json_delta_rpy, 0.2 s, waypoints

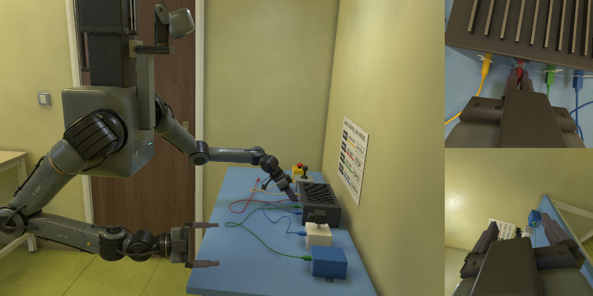R 359 -197 200, 99 15 3, 10 -45 -89, 94. L 645 518 53, 61 0 -79, 0 -100 0, 11. Base. Camera 476 -1044 720, -11 96 -27, 99 13 2

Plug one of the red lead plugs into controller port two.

{"right": {"position": {"x": 3.6, "y": 0.1, "z": 1.1}, "rotation": {"roll": 0.0, "pitch": -0.2, "yaw": 0.0}}, "left": {"position": {"x": 15.9, "y": -1.5, "z": 7.7}, "rotation": {"roll": -0.1, "pitch": -2.1, "yaw": 0.0}, "grip": 0.00}}
